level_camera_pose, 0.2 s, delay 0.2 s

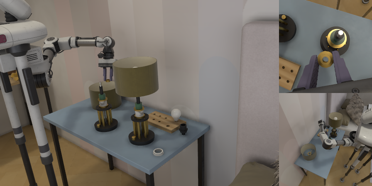R -235 497 1602, -9 93 -36, -97 -1 22, 27. Base. Camera 802, -3 35 94, 100 8 0
R441624650491593464403499522027 B500500500

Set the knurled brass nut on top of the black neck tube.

R434618647485593466408499539000
